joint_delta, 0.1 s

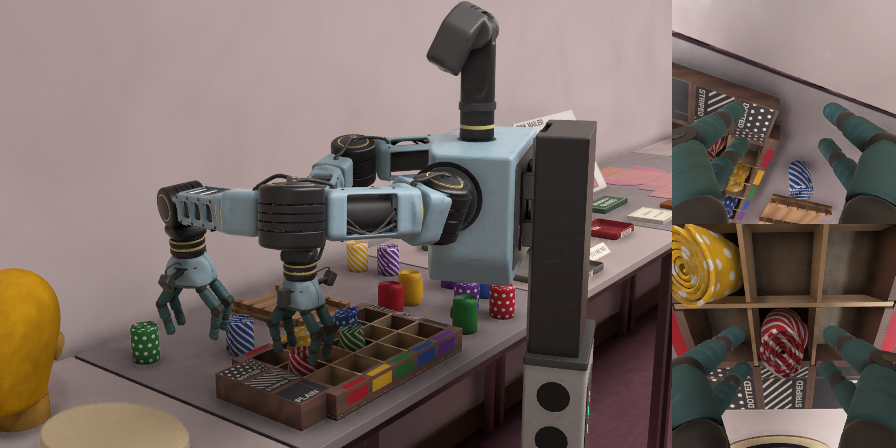R joints 91 -18 -103 77 -87 77 116, 329 175 904, 0 0 -100, -93 36 0, 65, tips 19 -41 131, 19 41 131, -19 41 132, -19 -40 132. L joints 107 62 -111 101 -79 80 36, 477 288 972, -1 -9 -100, 100 -2 -1, 66, tips 19 41 131, 19 -41 131, -19 -41 131, -19 41 131. Torso joints 705. Base. Camera -239 1597 1536, 32 -91 -25, -94 -33 -2

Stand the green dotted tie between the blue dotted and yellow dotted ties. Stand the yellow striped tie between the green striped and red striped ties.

R542583531599519524516501t500499500i500501500m500501500r500500500 L466419510414520443618499t500500500i500500500m500500499r500500500 B500500500
